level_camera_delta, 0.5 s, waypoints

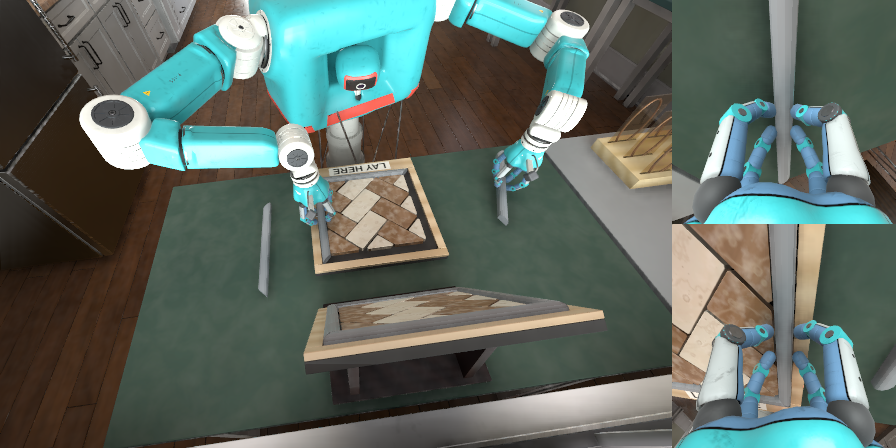R -69 592 466, 15 99 0, -78 11 62, 34, tips 0 -24 123, 23 0 123, 0 24 123, -23 0 123. L 414 600 563, -13 99 4, -86 -10 -49, 25, tips 0 18 122, 20 0 123, 0 -20 123, -19 0 122. Base. Camera 629, -4 81 59, 100 5 0

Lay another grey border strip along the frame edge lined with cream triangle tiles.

R457481478499502510508t500496500i504500500m500504500r496500500 L464468491500492500485t500491495i485500492m500515493r514500492 B500500500
